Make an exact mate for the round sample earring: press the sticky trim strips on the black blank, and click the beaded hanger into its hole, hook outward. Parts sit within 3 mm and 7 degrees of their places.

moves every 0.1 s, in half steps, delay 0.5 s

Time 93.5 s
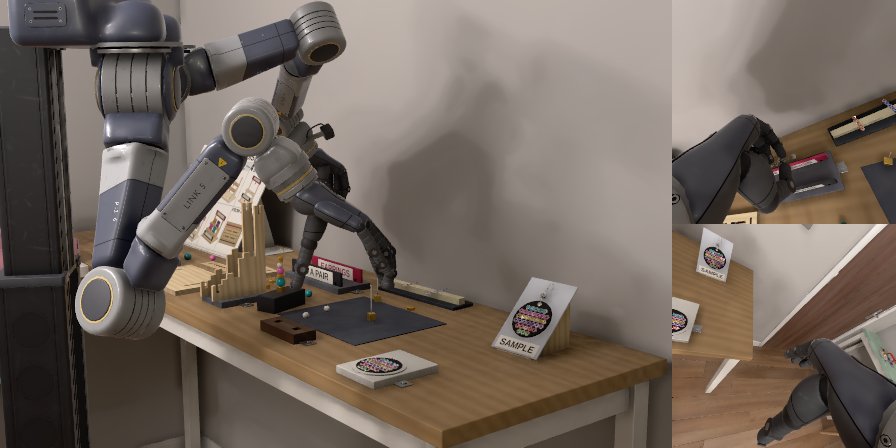C510 R503572551500600500599500510096t515488623i521606624m504606625r487607622l472604602e428579552 L500582764507600493428500430001t517466606i518443608m506456570r490460563l479461557e493488692

L520512397498536500500e493528418
L519514399498536500500e487518425
L519516399498536500500e482506437
L519518399500536500500e478502441
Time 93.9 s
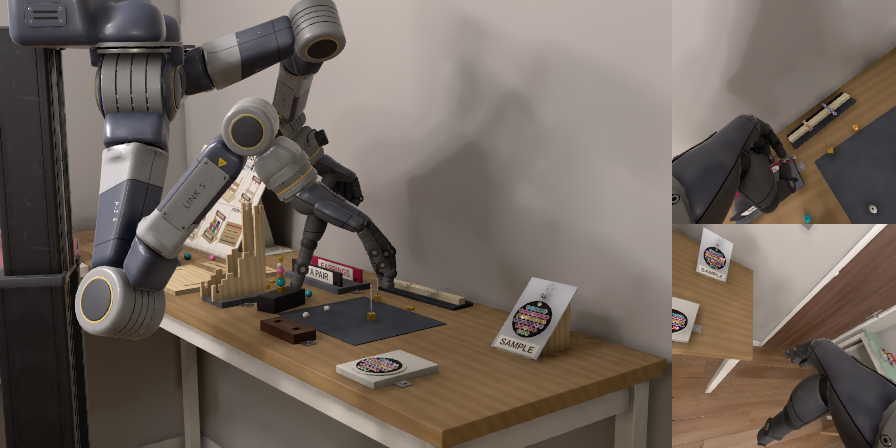C510 R503572551500600500599500510096t515488623i521606624m504606625r487607622l472604602e428579552 L505584741505600492412500453001t517466606i518443608m506456570r490460563l479461557e493487678

L519518401500536500500e476502441
L517520399498536500500e472520433
L519522399498536500500e468532429
L519526401500536500500e468526441
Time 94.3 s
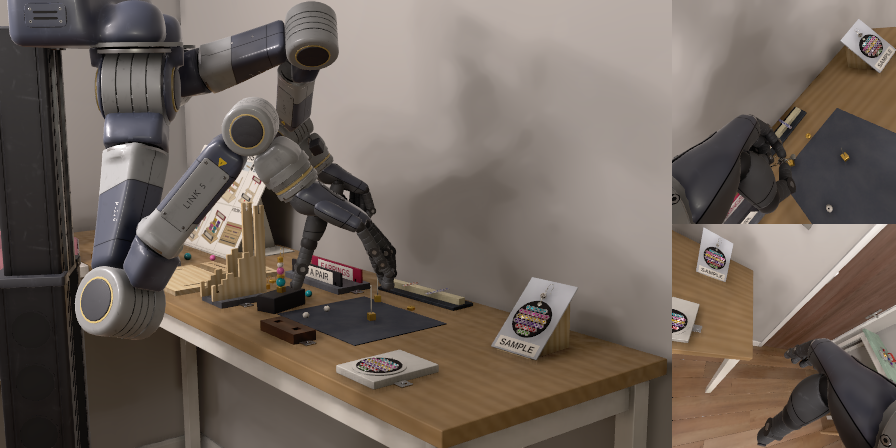C510 R503572551500600500599500510096t515488623i521606624m504606625r487607622l472604602e428579551 L510586717502599490402500480001t517466606i518443608m506456570r490460563l479461557e491490661

L519526403500536498500e466530445
L519528403498534498500e462540443
L517532403498534500500
L517534405500534500500e463548459
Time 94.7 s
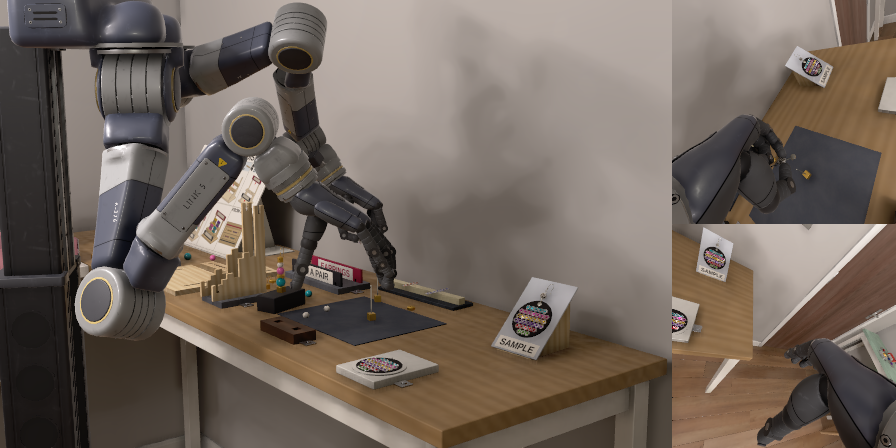C510 R503572551500600500599500510096t515488623i521606624m504606625r487607622l472604602e428579552 L514591694499599490400499508001t517466606i518443608m506456570r490460563l479461557e485492647

L519538407500534500500
L519542407500534500500
L517544409498532498500e471554477
L515550412498530498500
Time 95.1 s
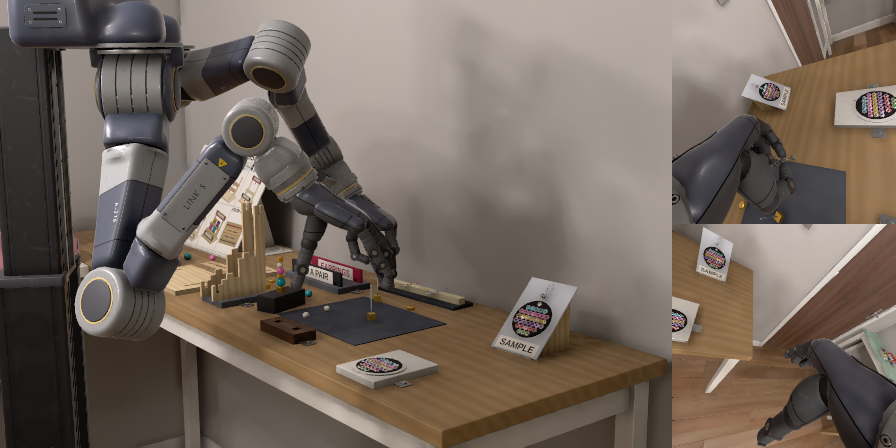C510 R503572551500600500599500510096t515488623i521606624m504606625r487607622l472604602e428579552 L519597672496599491406500535001t517466606i518443608m506456570r490460563l479461557e477500633

L513554418500530500500
L512552434500524500500
L510548452498518498500
L505540472498510498500e492548506
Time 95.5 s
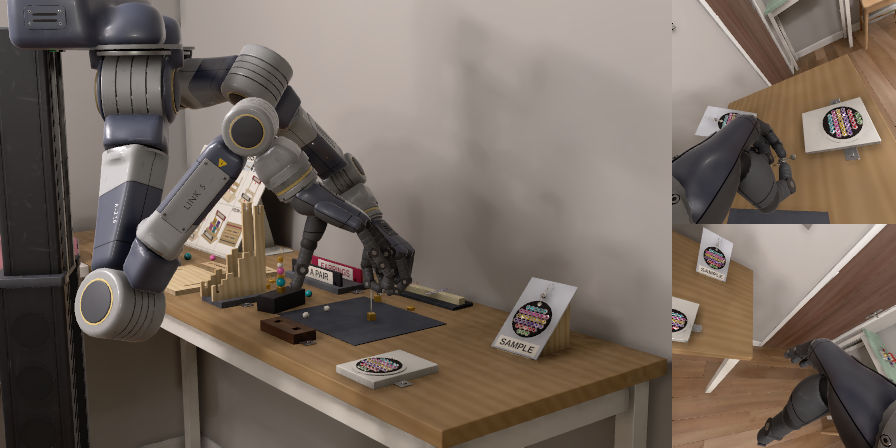C510 R503572551500600500599500510096t515488623i521606624m504606625r487607622l472604602e429579551 L523606650493599492419499559001t517466606i518443608m506456570r490460563l479461557e469509626

L500528486500504498500e492538504
L498514494500502500500e498518504
hold
hold
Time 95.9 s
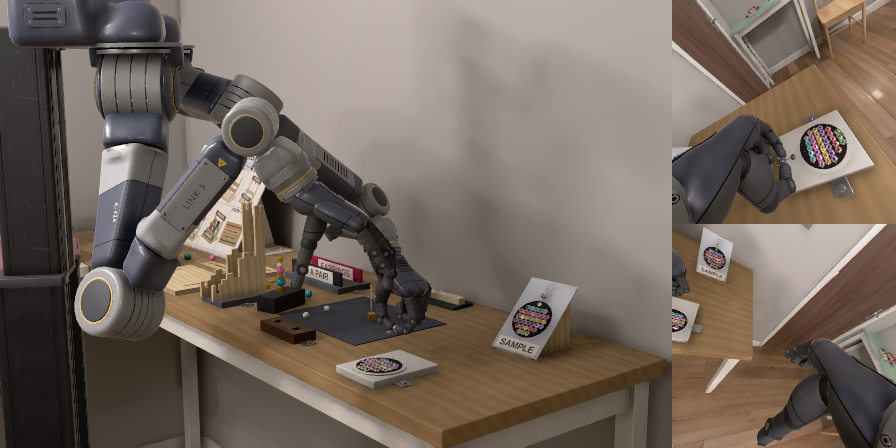C510 R503572551500600500599500510096t515488623i521606624m504606625r487607622l472604602e428579552 L527618631491599494434499575001t517466606i518443608m506456570r490460563l479461557e466521624

hold
hold
hold
L498498506
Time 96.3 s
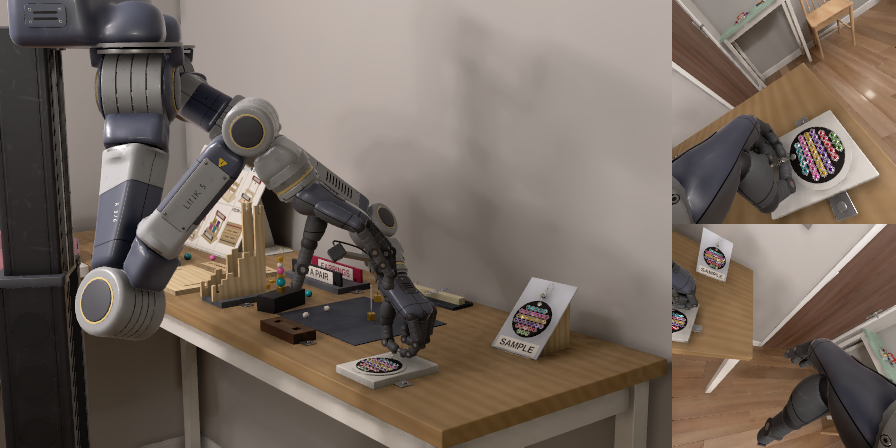C510 R503572551500600500599500510096t515488623i521606624m504606625r487607622l472604602e428579552 L527625627491599494438499579001t517466606i518443608m506456570r490460563l479461557e465528625

hold
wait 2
L500502502500500498500
L502506502500500496500
L502508500
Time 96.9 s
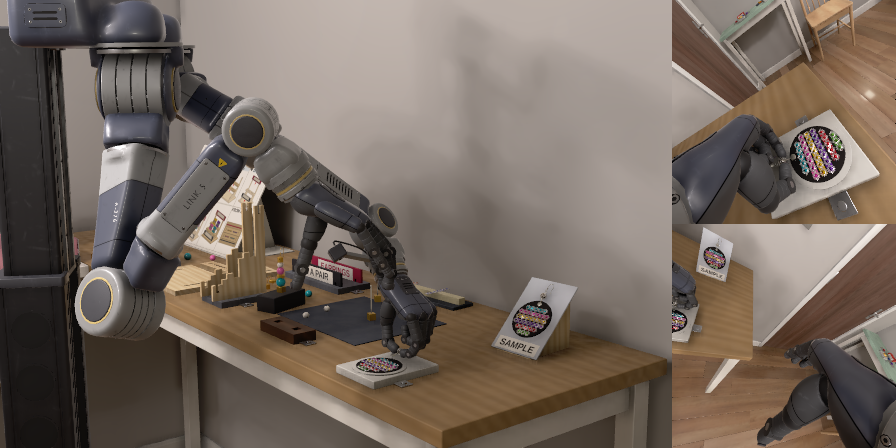C510 R503572551500600500599500510096t515488623i521606624m504606625r487607622l472604602e428579552 L528625627491599494438499579001t517466606i518443608m506456570r490460563l479461557e465528625

L500506502
L498504502
L498504502
hold
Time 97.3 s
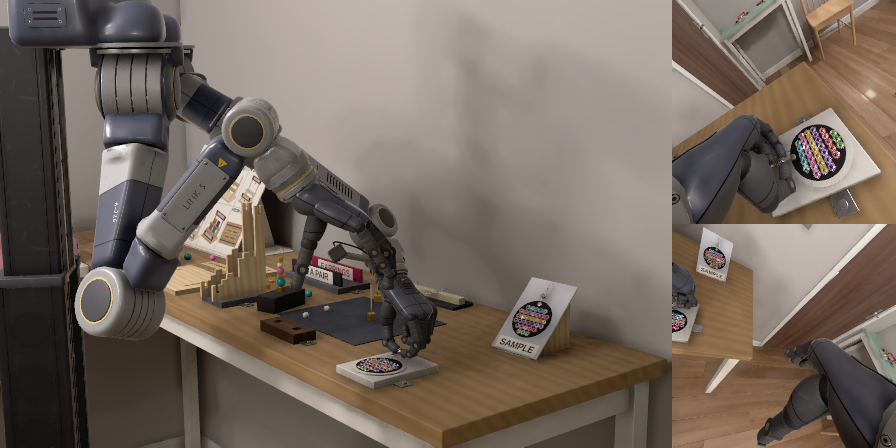C510 R503572551500600500599500510096t515488623i521606624m504606625r487607622l472604602e428579552 L528625628492600494438500578001t517466606i518443608m506456570r490460563l479461557e465529625

L498500502
hold
hold
Li500501500
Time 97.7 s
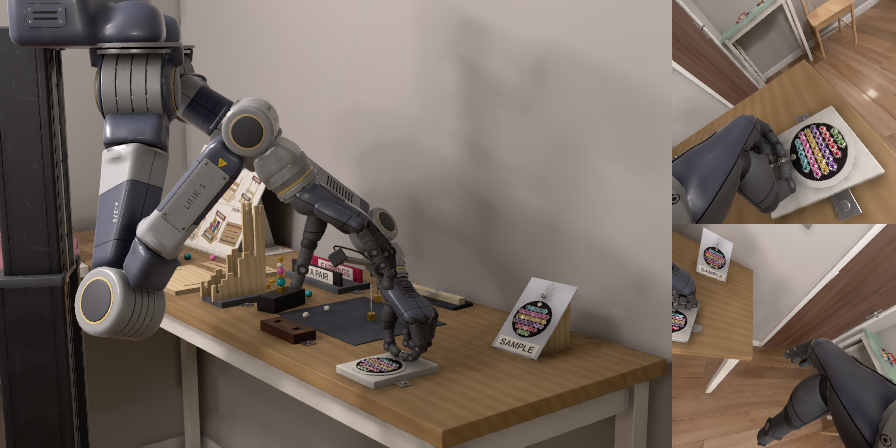C510 R503572551500600500599500510096t515488623i521606624m504606625r487607622l472604602e428579552 L528627627493600494438500578001t517466606i518443608m506456570r490460563l479461557e465530626

Li500501500
Lt500502500i500498500
Lt500503500i500497499
Lt500505500i500496499
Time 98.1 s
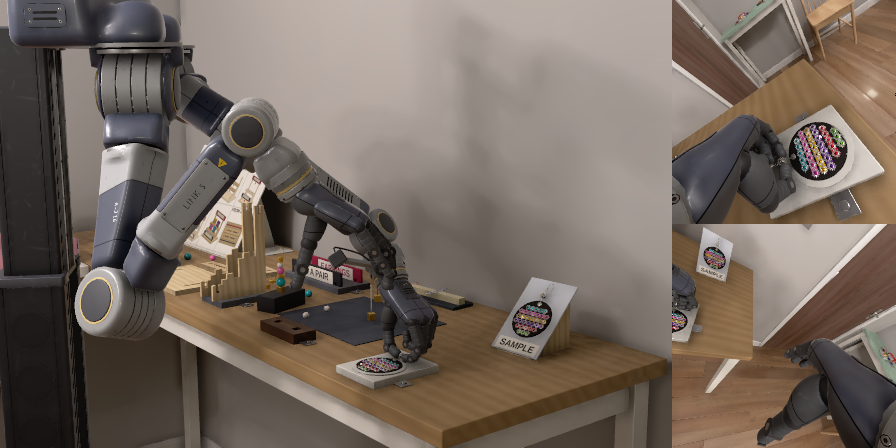C510 R503572551500600500599500510096t515488623i521606624m504606625r487607622l472604602e428579552 L528627627493600494438500578001t517466606i518443608m506456570r490460563l479461557e465530626

Li499495500
Lt500501500m500500502r500500502l500500502
Lm500500503
L498498502i500499500m500500502r500500502
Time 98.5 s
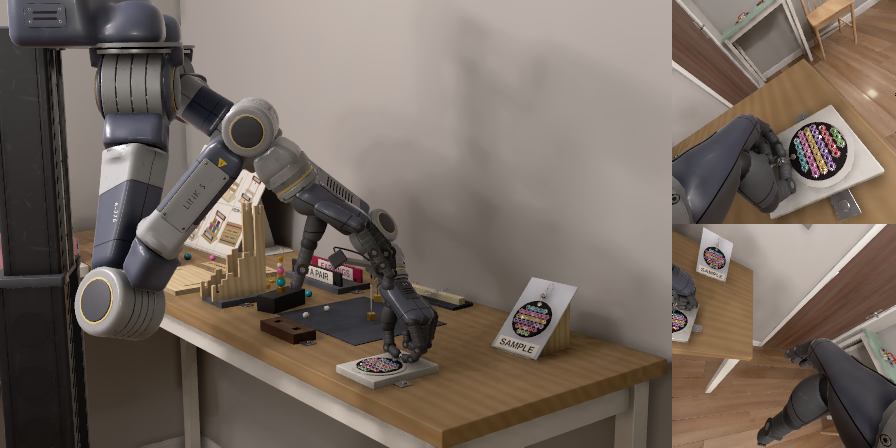C510 R503572551500600500599500510096t515488623i521606624m504606625r487607622l472604602e428579552 L528627627493600494438500578003t517467606i518442608m506456570r490460563l479461557e465530626

L498494502m500500502l500500501
L498488502r500500501
L498486502
L496490502502500498500
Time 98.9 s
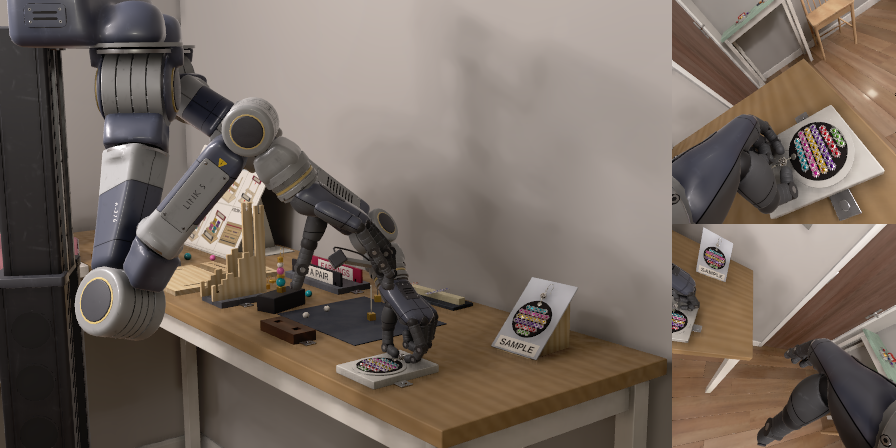C510 R503572551500600500599500510096t515488623i521606624m504606625r487607622l472604602e428579552 L528627627493600494438500578009t517471606i518437608m506456571r490460564l479461558e465530626

L492494502506500494500
L490496502508500490500
L492496502506500490500
L494496504504500492500
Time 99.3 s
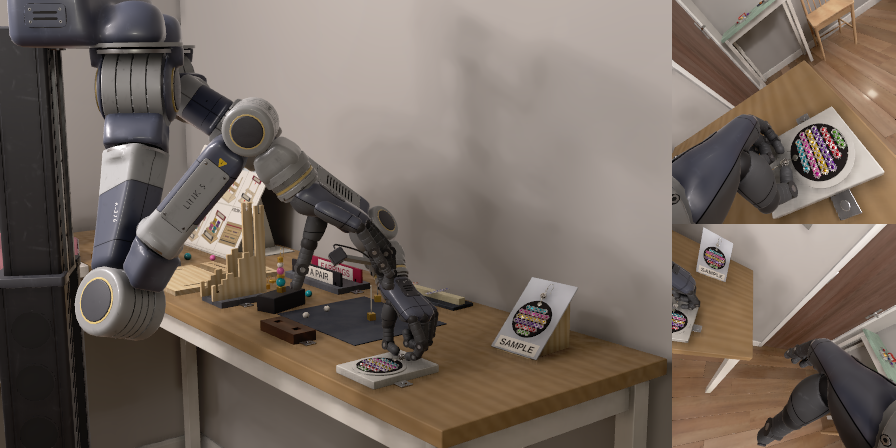C510 R503572551500600500599500510096t515488623i521606624m504606625r487607622l472604602e428579552 L528625627493600494438500578009t517470606i518436608m507457574r490460565l478461559e465529626

L496498504
hold
hold
hold
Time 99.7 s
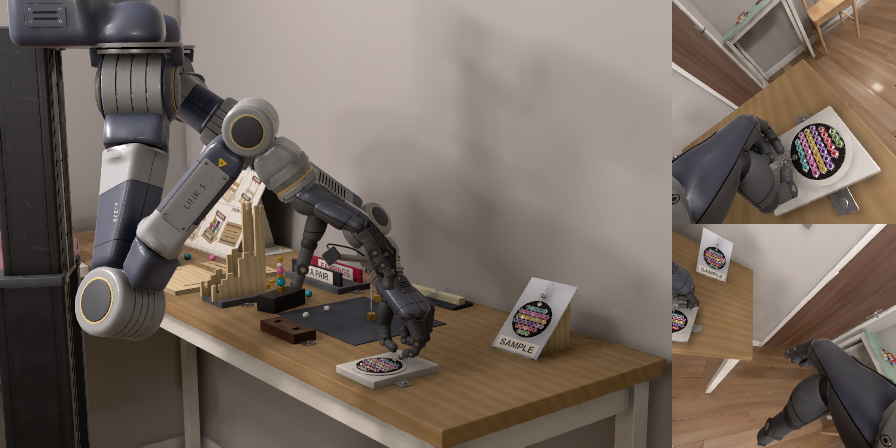C510 R503572551500600500599500510096t515488623i521606624m504606625r487607622l472604602e428579552 L528624628497600498438500578009t517470606i518436608m507457574r490460566l478461559e461529623

hold
L496500500
hold
L498500500
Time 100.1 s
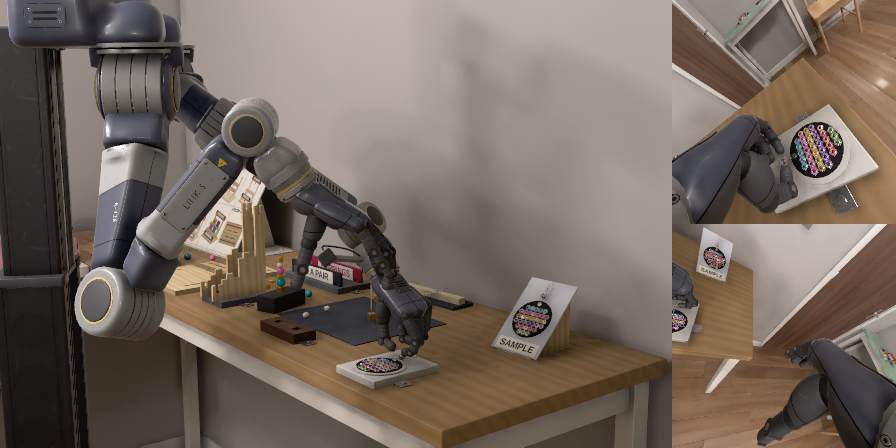C510 R503572551500600500599500510096t515488623i521606624m504606625r487607622l472604602e428579552 L527624628500600500438500578009t517470606i518436608m507457574r490460566l478461559e459529622

hold
hold
L490498506
L480498507e496494496
L480502505
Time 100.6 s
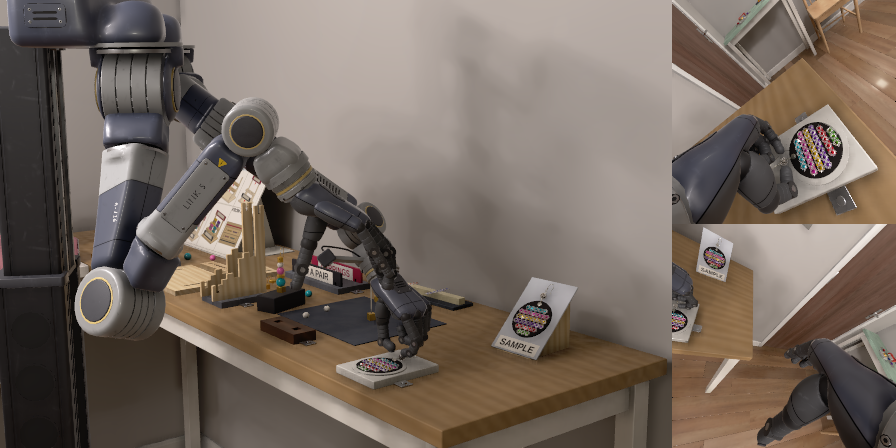C510 R503572551500600500599500510096t515488623i521606624m504606625r487607622l472604602e428579552 L527624628500600500438500578009t517470606i518436608m507457574r490460566l478461559e459529622

L484506503
L490510504502500502500
L496510502
L498510502500500500500
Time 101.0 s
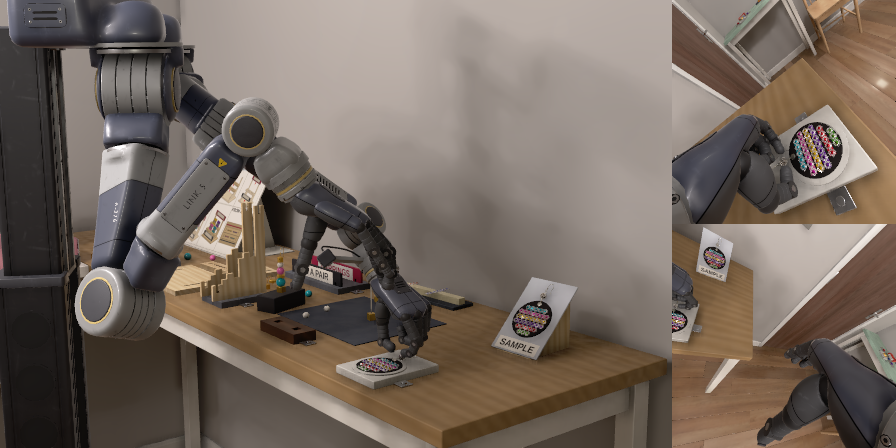C510 R503572551500600500599500510096t515488623i521606624m504606625r487607622l472604602e428579552 L526624628500600500438500578009t517470606i518436608m507457574r490460566l478461559e459529621

L496512504
L494516506
L494518508i499498503
L492520508
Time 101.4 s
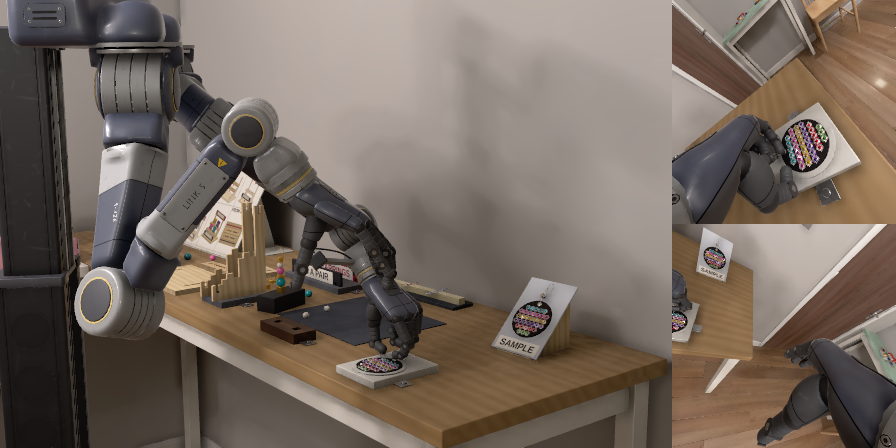C510 R503572551500600500599500510096t515488623i521606624m504606625r487607622l472604602e428579552 L523626629500600500438500578009t517470606i518436608m507457574r490460566l478461559e457529621

Li499497505
L494510506
L494502506t501501501i499497506
L496496504i499496506
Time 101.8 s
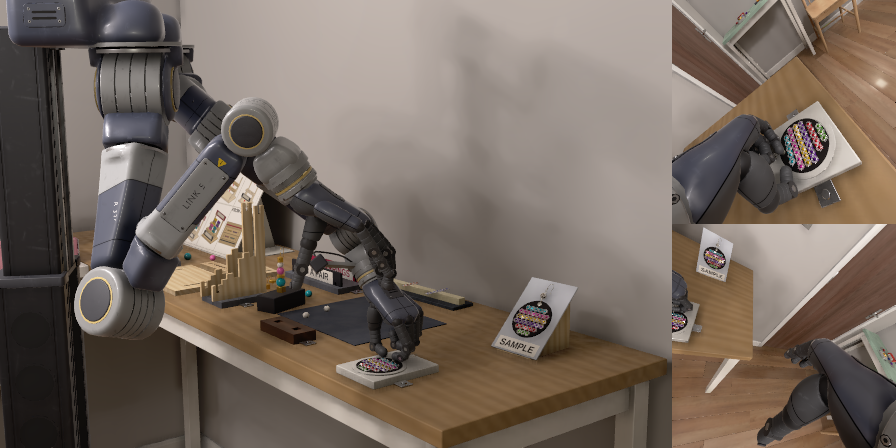C510 R502572551500600500599500510096t515488623i521606624m504606625r487607622l472604602e428579552 L524627628500600500438500578008t517470606i518437605m507457574r490460566l478461559e458530621

L498490502
L506488500502502500500i499496503e508486500
L514490498500504500500
L520496499500506500500i500501498
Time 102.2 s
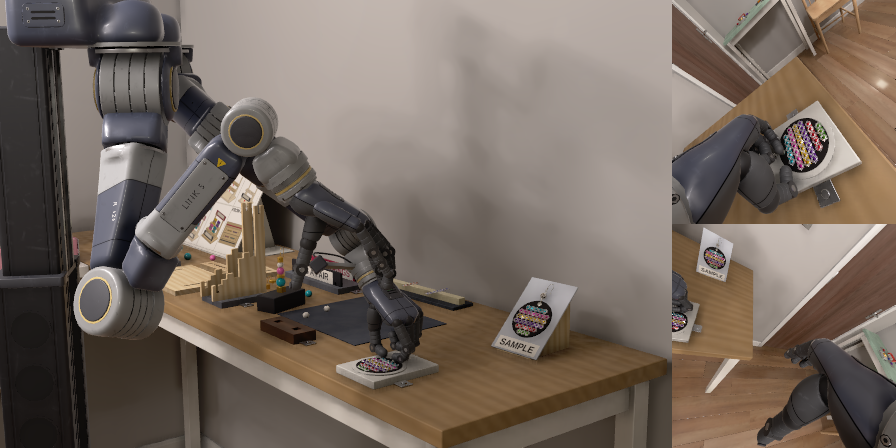C510 R502572551500600500599500510096t515488623i521606624m504606625r487607622l472604602e428579552 L523627628500600499438501578008t517470606i518437605m507457574r490460566l478461559e458530621

L522504499500508500500i501503497
L514512498
L506516500500502500500t499499500
L502510500
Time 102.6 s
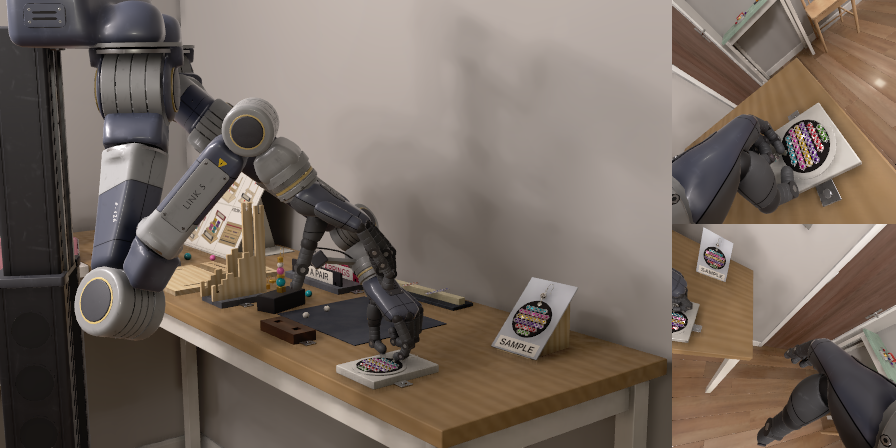C510 R503572551500600500599500510096t515488623i521606624m504606625r487607622l472604602e428579552 L524625629500600500438500579010t518471607i517434611m507456574r490460566l478461559e458529621

hold
hold
hold
Lt500496500i500505500
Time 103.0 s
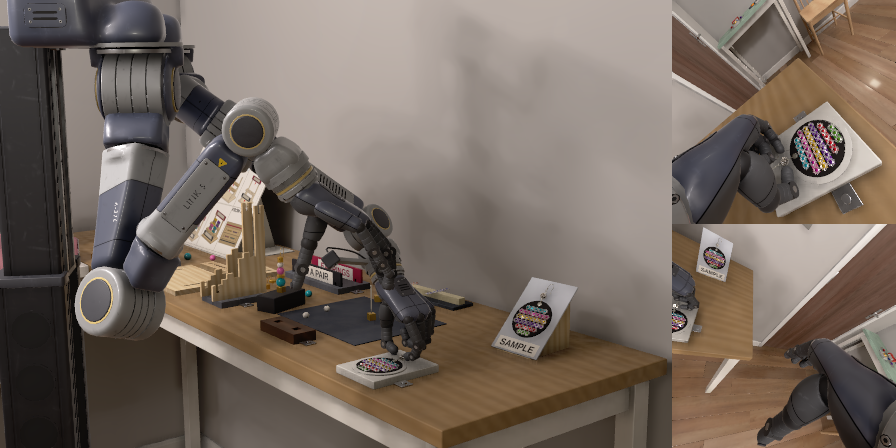C510 R503572551500600500599500510096t515488623i521606624m504606625r487607622l472604602e428579552 L528626628499600500442499581010t518471607i518435609m507456574r490460566l478461559e461530623

hold
Li500505500
Lt500497500i500505500
Li500505500
Lt500502499i500501499
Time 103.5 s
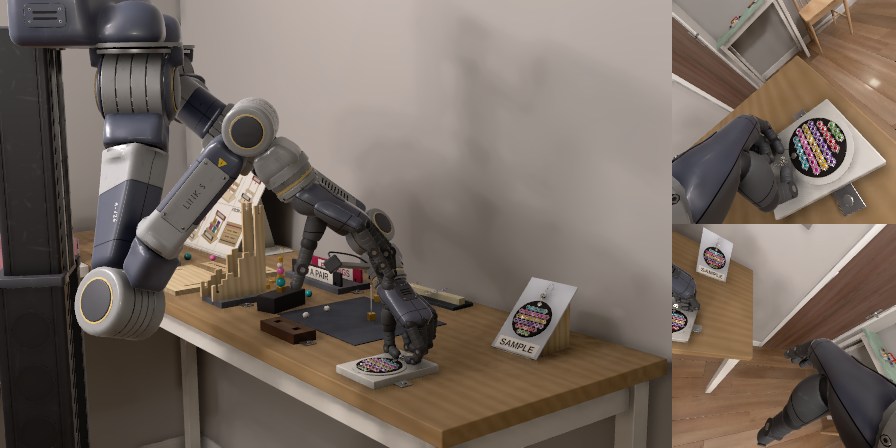C510 R503572551500600500599500510096t515488623i521606624m504606625r487607622l472604602e428579552 L529627628499600501442499582009t517470607i518436608m507456574r490460566l478461559e462531624

Lt500501499i500501499m500500499r500500499l501500499
Lm500500498r500500498
L498498502t500498499i500502499m500500497r500500497l501500498
L498496502
hold
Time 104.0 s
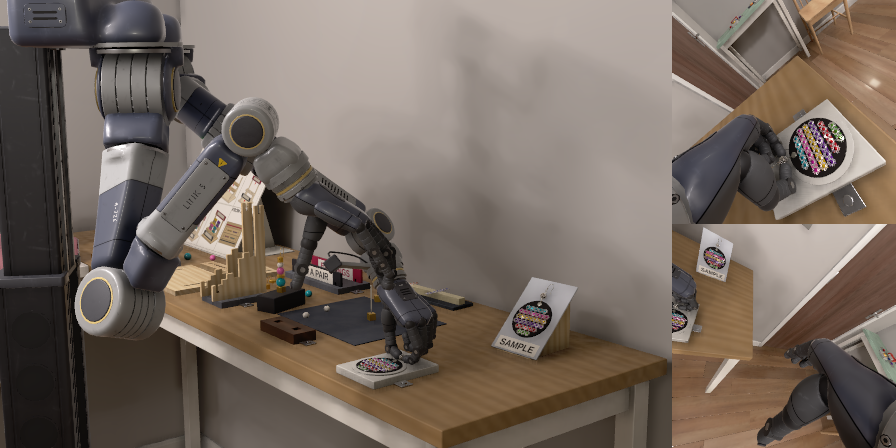C510 R503572551500600500599500510096t515488623i521606624m504606625r487607622l472604602e428579552 L529627628500600500442499582002t517466607i518442609m507456574r490460566l478461559e462531624

Li500502500
Lm500500499
L498500502
hold
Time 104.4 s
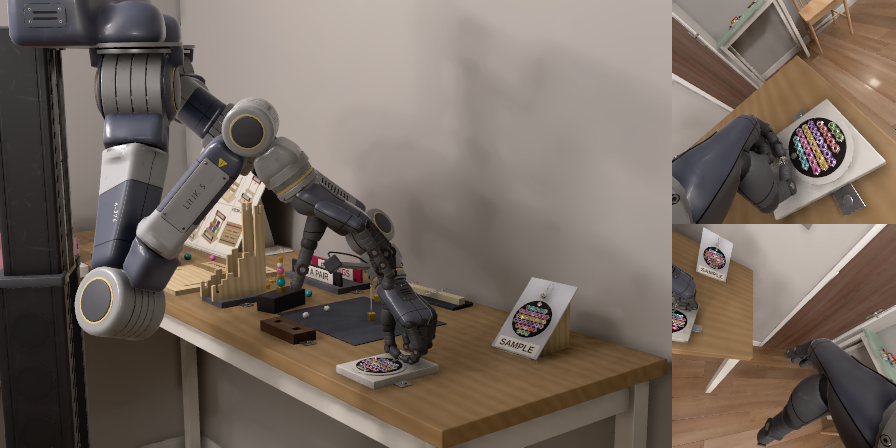C510 R503572551500600500599500510096t515488623i521606624m504606625r487607622l472604602e428579552 L529627628499600501442499582003t517467606i518442608m507456572r490460564l479461558e462531624

L498500502
hold
hold
Li500501500
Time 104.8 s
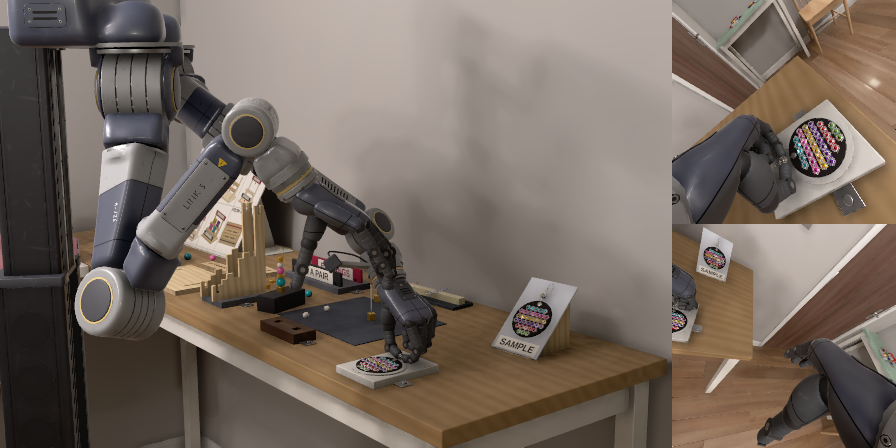C510 R503572551500600500599500510096t515488623i521606624m504606625r487607622l472604602e428579552 L529627628499600501442499582002t517466606i518443608m507456571r490460563l479461557e462531624

Lt499500500i500501500
Lt500502500i500498500
Lt500504501i500497500
Lt500505501i499495500
Lt500507501i499490499m500500501r500500501l500500501
Lt500503499i498490499m500500503r500500502l500500502
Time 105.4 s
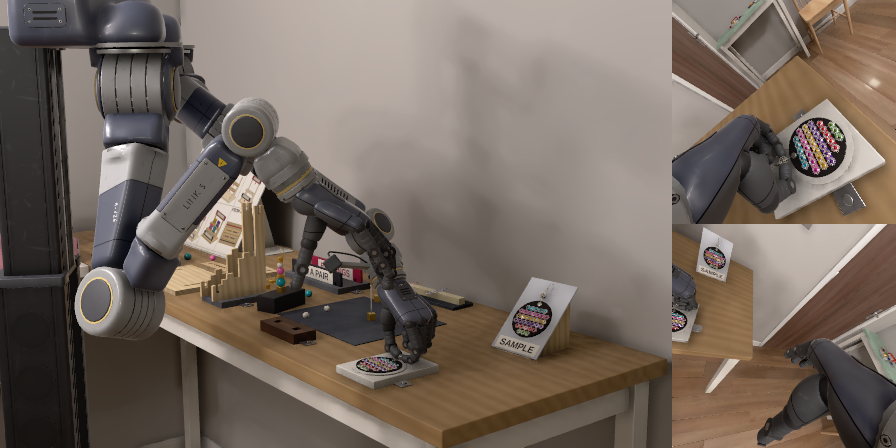C510 R503572551500600500599500510096t515488623i521606624m504606625r487607622l472604602e428579552 L529627628500600501442499582002t517466606i518443608m507456570r490460563l479461557e462531624

Lt500501499i499493499
Li500499500m500500503r500500502
Li500502500l500500501
L498490502
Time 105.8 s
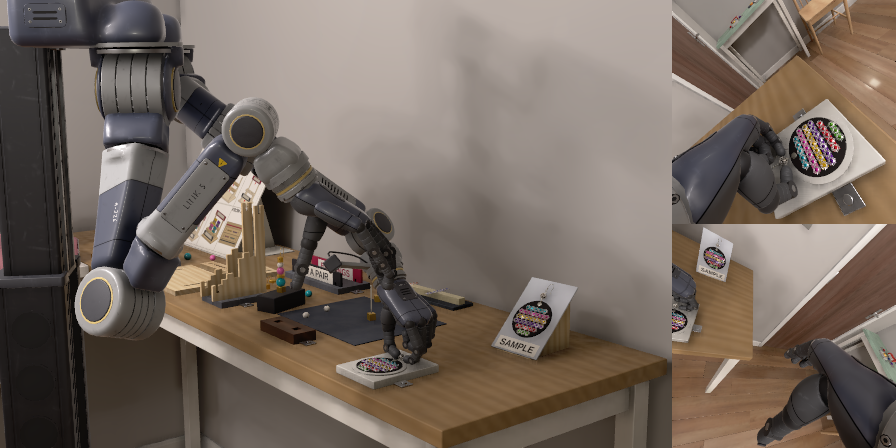C510 R503572551500600500599500510096t515488623i521606624m504606625r487607622l472604602e428579552 L529627628500600501442499582008t517471607i518439608m507456570r490460563l479461557e462531624

L498472502
L498448502e498466488
L496426504e497454484
L490420512e491450482
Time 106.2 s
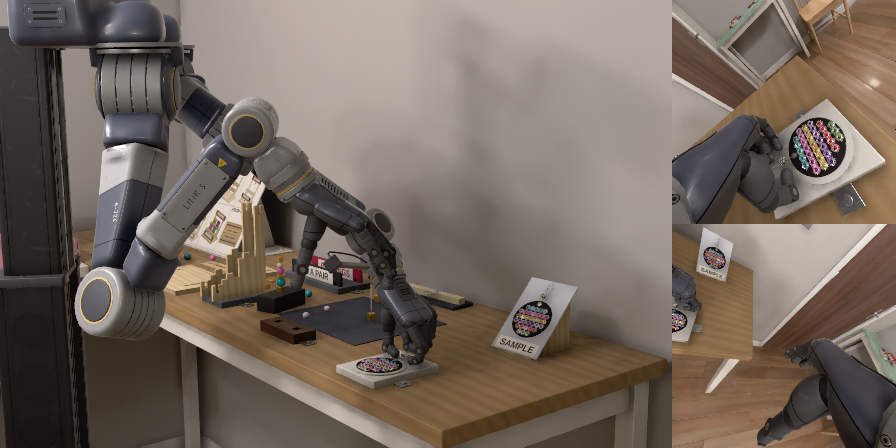C510 R503572551500600500599500510096t515488623i521606624m504606625r487607622l472604602e428579552 L529627628499600501442499582014t517473606i517431607m507456573r490460565l479461559e462531624

L483428521e490458486
L481444525e494470492
L481466525e498478496
L485482520e502490500
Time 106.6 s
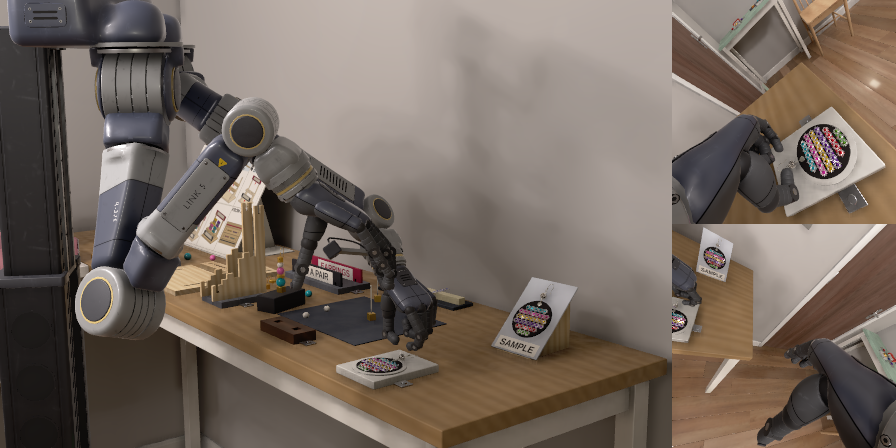C510 R503572551500600500599500510096t515488623i521606624m504606625r487607622l472604602e428579552 L529619628500600500442500582013t517473606i517433607m507457574r490460566l479461559e461527622

hold
hold
L498500502
hold
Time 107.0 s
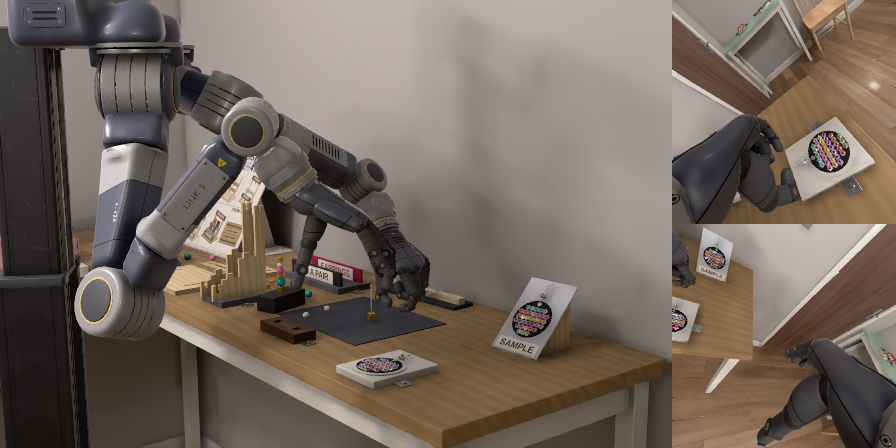C510 R503572551500600500599500510096t515488623i521606624m504606625r487607622l472604602e428579552 L526605632500600500442500582013t517473606i517433607m507457574r490460566l479461559e459518619

hold
hold
L498500504
hold
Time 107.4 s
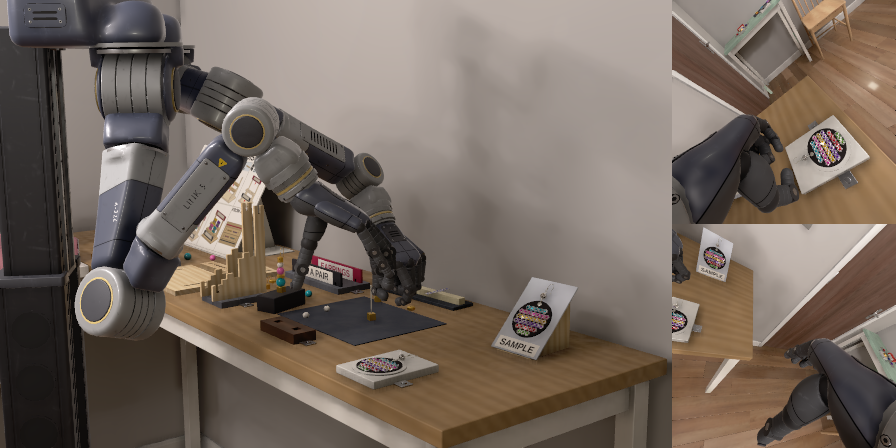C510 R503572551500600500599500510096t515488623i521606624m504606625r487607622l472604602e428579552 L525603634500600500442499582013t517473606i517433607m507457574r490460566l479461559e458516619

hold
L498498502
hold
hold
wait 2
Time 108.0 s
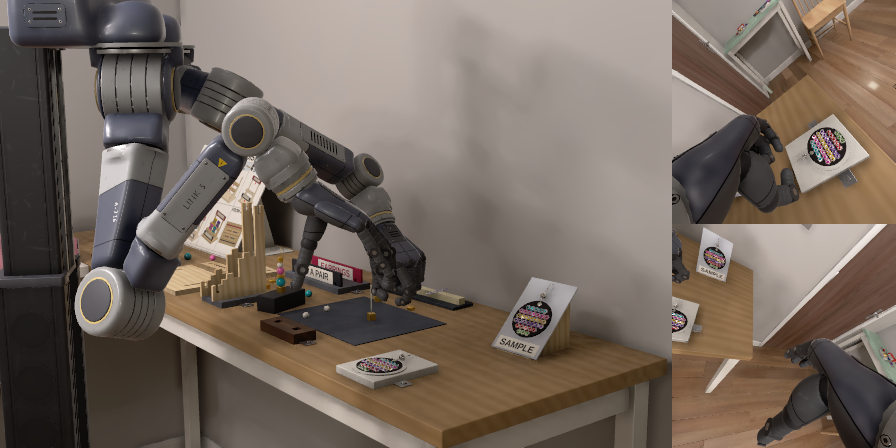C510 R503572551500600500599500510096t515488623i521606624m504606625r487607622l472604602e428579552 L525604634500600501442499582013t517473606i517433607m507457574r490460566l479461559e459516619

hold
hold
hold
hold
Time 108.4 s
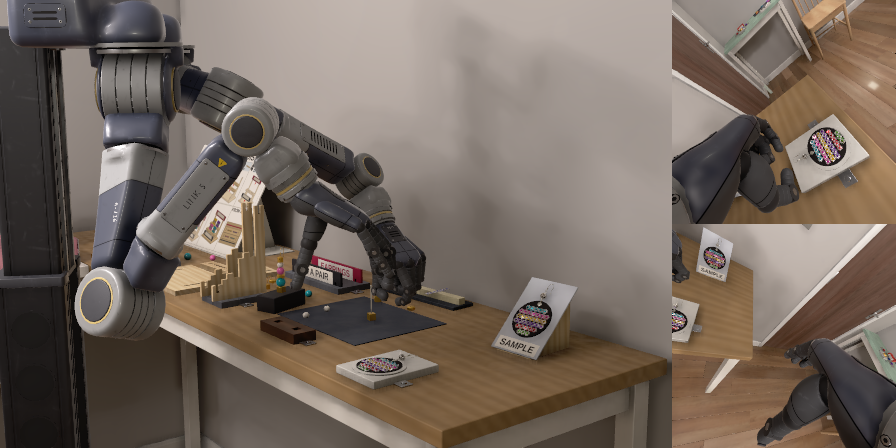C510 R503572551500600500599500510096t515488623i521606624m504606625r487607622l472604602e428579552 L525604634500600501442499582013t517473606i517433607m507457574r490460566l479461559e459516619

hold
hold
hold
hold
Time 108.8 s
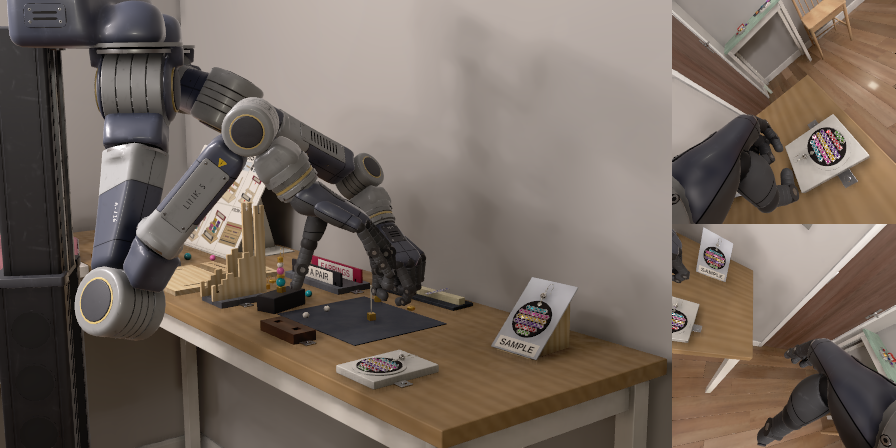C510 R503572551500600500599500510096t515488623i521606624m504606625r487607622l472604602e428579552 L525604634500600501442499582013t517473606i517433607m507457574r490460566l479461559e459516619

done
